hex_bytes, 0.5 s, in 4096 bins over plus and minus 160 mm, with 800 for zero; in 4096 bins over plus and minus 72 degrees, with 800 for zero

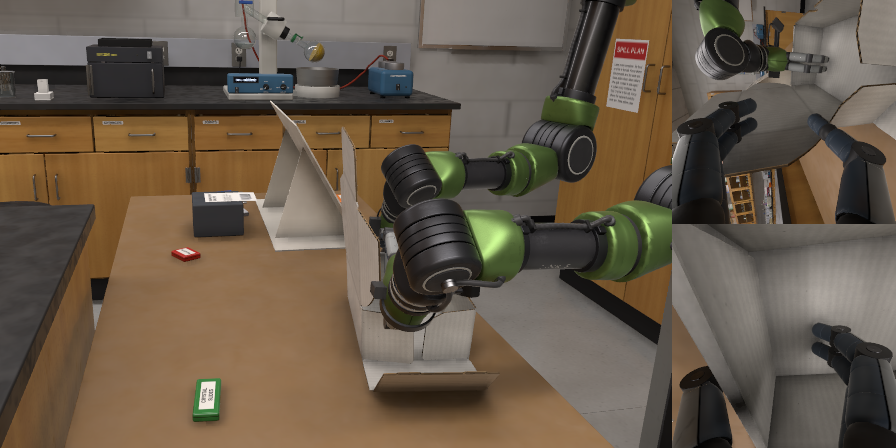R 104 443 1063, -5 100 2, 8 3 -100, 60, tips 0 -39 146, 12 38 146, -12 38 146. L 81 316 830, -9 16 98, -5 98 -17, 56, tips 0 35 145, 12 -38 147, -12 -37 147. Base. Camera 464, 1 29 96, 100 -3 0

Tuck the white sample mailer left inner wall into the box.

800800800800800800745800800800800800800800800800A5696E8B771A7F780287780082580C800800800800800800800800800
